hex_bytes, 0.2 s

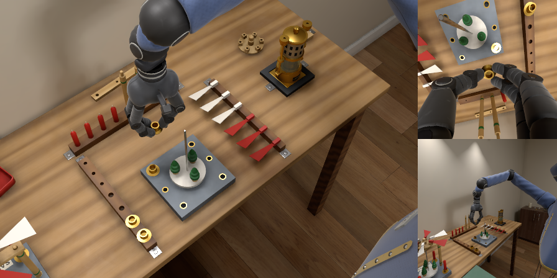R -122 962 673, -4 100 -2, -93 -4 -36, 12, tips 0 -17 176, 15 18 178, -15 18 178. Base. Camera 1972, 0 84 55, 100 0 0

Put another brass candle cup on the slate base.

7F1613943800800800FFF800800800800800800800800800800800800
